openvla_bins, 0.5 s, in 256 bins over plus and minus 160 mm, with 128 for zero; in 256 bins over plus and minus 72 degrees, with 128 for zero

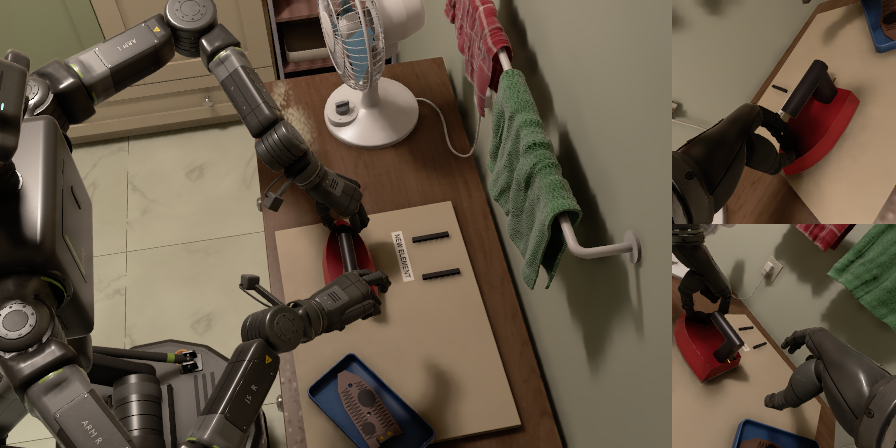R 39 135 1355, 36 32 88, 70 -72 -2, 80, tips 15 -1 125, 24 94 125, 6 94 125, -10 40 66, -22 39 59. L 11 9 1549, 7 57 82, -95 -22 23, 18, tips 15 -31 124, 25 -65 125, 6 -64 125, -10 -43 56, -22 -41 51. Camera 1343, -6 -58 -82

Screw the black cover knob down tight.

128 128 128 128 128 128 211 128 128 128 128 128 128 128 128 128 128 128 128 128 128 128 128 127 127 123 86 68 74 127 139 130 129 119 129 128 120 129 128 128 129 128 128 129
